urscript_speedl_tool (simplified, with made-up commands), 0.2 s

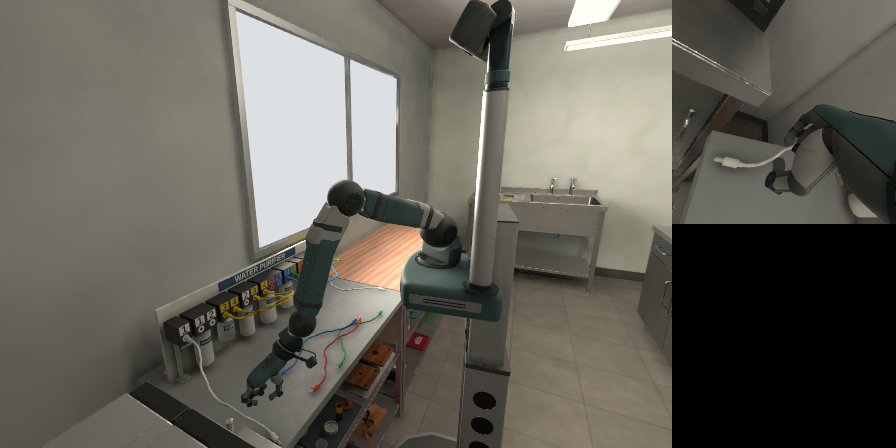R -219 669 705, -9 100 2, -88 -7 -47, 16, tips 17 25 106, 17 69 108, 6 43 75. Base. Camera 768, -1 25 97, 100 4 0

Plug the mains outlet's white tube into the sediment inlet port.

speedl(in_tool([0.070, -0.025, 0.031, -0.02, -0.59, -0.95]), a=5)
rq_move(213)
set_thumb([0.000, 0.000, 0.000])
set_index([0.000, 0.000, 0.000])
set_middle([0.000, 0.000, 0.000])
set_base([0.000, 0.000, 0.00])
